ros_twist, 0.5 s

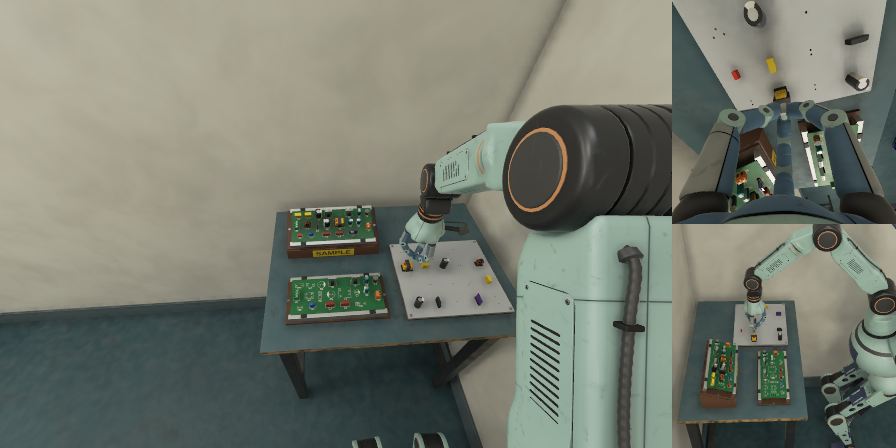R 492 -53 84, 0 -1 -100, -70 71 0, 9, tips 0 -12 146, 11 6 146, -11 6 146. Base. Camera 55 204 685, 68 -5 -73, -7 -100 0

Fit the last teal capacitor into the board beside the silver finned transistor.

twist: {linear: {x: -0.096, y: 0.232, z: -0.001}, angular: {x: 0.00, y: 0.00, z: 0.00}}
gripper: {position: 0.000}
thumb: {thumb_x: 0.000, thumb_y: 0.000, thumb_z: 0.000}
index: {index_x: 0.000, index_y: 0.000, index_z: 0.000}
middle: {middle_x: 0.000, middle_y: 0.000, middle_z: 0.000}
cmd_vel: {linear: {x: 0.000, y: 0.000}, angular: {z: 0.000}}
